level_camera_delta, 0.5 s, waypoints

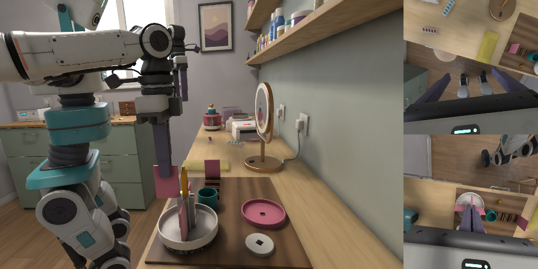R -89 188 422, 0 100 0, 10 0 99, 3. L -95 70 928, 0 100 0, 33 0 -95, 128. Base. Camera 361, -1 25 97, 100 5 0

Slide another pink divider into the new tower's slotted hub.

R501554501500500500501 B500500500
